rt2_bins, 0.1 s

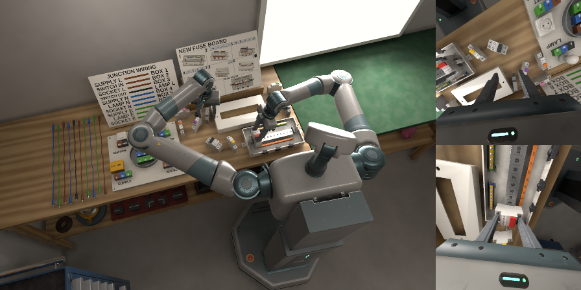R 415 89 86, -2 26 -97, -100 -7 1, 56. L 512 320 183, 0 0 -100, 25 97 0, 56. Base. Camera -301 381 1408, 46 -6 -88, -18 -98 -3

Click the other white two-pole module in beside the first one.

0 130 123 139 126 128 128 143 114 126 114 128 128 108 142 128 128 128
